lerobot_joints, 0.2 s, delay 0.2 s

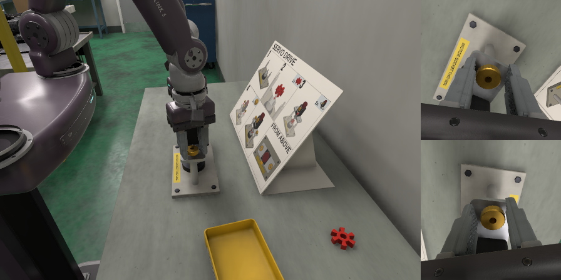R joints -21 20 33 100 0 27 -86, 390 -61 121, -1 0 -100, -96 -29 1, 38. L joints -16 22 28 106 0 24 -57, 391 96 120, -1 1 -100, 96 29 -1, 38. Torso joints 784. Base. Camera 379 -579 489, 8 83 -55, 99 -12 -4
{"right_j1.pos": -21.4, "right_j2.pos": 20.3, "right_j3.pos": 33.1, "right_j4.pos": 100.4, "right_j5.pos": 0.0, "right_j6.pos": 26.6, "right_j7.pos": -85.5, "right_grip.pos": 40, "left_j1.pos": -15.8, "left_j2.pos": 22.0, "left_j3.pos": 28.3, "left_j4.pos": 106.3, "left_j5.pos": -0.4, "left_j6.pos": 23.8, "left_j7.pos": -56.7, "left_grip.pos": 41, "t1.pos": 784.3, "forward.pos": 0.0, "left.pos": 0.0, "turn_left.pos": 0.0}

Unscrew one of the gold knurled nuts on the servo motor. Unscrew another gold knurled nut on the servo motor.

{"right_j1.pos": -22.0, "right_j2.pos": 19.5, "right_j3.pos": 33.6, "right_j4.pos": 101.2, "right_j5.pos": 0.1, "right_j6.pos": 26.1, "right_j7.pos": -29.0, "right_grip.pos": 40, "left_j1.pos": -15.8, "left_j2.pos": 22.8, "left_j3.pos": 27.9, "left_j4.pos": 105.0, "left_j5.pos": -0.7, "left_j6.pos": 24.7, "left_j7.pos": -112.6, "left_grip.pos": 41, "t1.pos": 784.3, "forward.pos": 0.1, "left.pos": -0.1, "turn_left.pos": 0.0}
